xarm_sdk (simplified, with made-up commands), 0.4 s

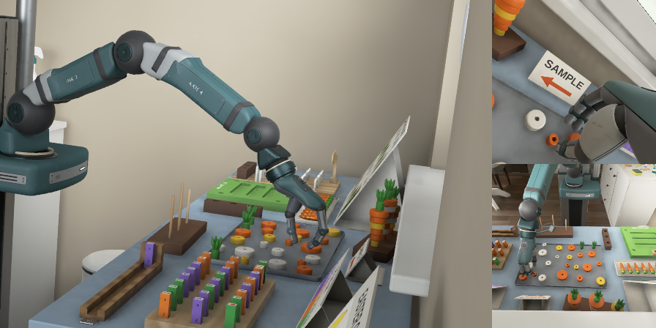R 780 -156 62, 0 0 -100, 97 -23 0, 24, tips 15 28 124, 24 66 125, 7 67 125. Base. Camera 1016 -1806 515, -22 96 -18, 97 24 10
arm.set_servo_cartesian([779.8, -156.3, 62.2, 179.9, 0.0, 76.5])
arm.set_gripper_position(208)
arm.move_thumb(15.2, 27.6, 124.1)
arm.move_index(23.6, 65.7, 125.2)
arm.move_middle(6.6, 66.6, 125.0)
base.move(0.0, 0.0, 0.0)

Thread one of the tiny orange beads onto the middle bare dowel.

arm.set_servo_cartesian([780.3, -155.5, 24.4, 179.9, -0.1, 76.6])
arm.move_thumb(15.3, 27.6, 124.0)
arm.move_index(23.6, 65.9, 125.3)
arm.move_middle(6.6, 66.7, 125.0)
